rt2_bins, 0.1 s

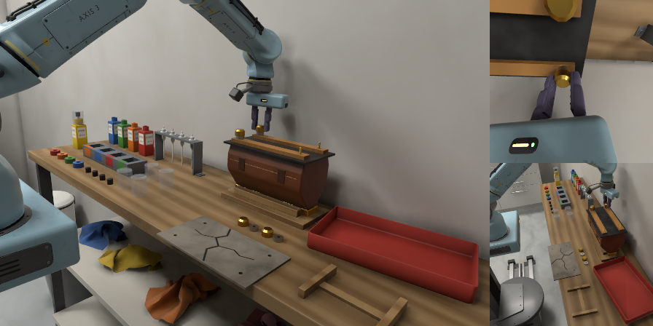R 674 -72 189, 0 1 -100, -27 96 1, 23. Base. Camera -27 -654 350, 72 63 -28, 67 -74 5

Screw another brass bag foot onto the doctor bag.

0 130 128 128 127 129 83 255 128 128 128
